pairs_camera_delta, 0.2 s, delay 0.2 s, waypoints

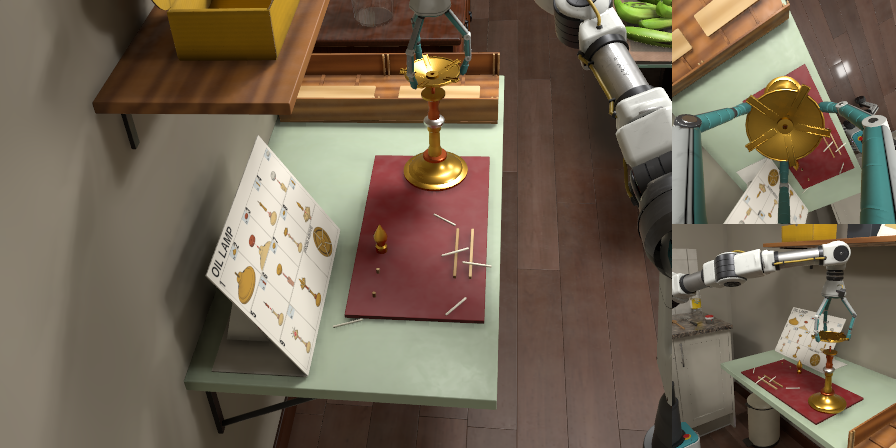R 209 -335 1928, 9 76 64, 37 57 -73, 114, tips 0 -62 199, 56 32 200, -56 32 199. Base. Camera 2134, -10 -75 -65

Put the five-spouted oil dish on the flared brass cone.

position x=+3 y=+2 z=+7 rotation rx=+0.8 ry=+0.5 rz=+0.5 grip=-15 thumb thumb_x=+0 thumb_y=+17 thumb_z=-1 index index_x=-23 index_y=-13 index_z=-1 middle middle_x=+24 middle_y=-12 middle_z=-1 | base forward=+0 left=+1 turn_left=+0.0
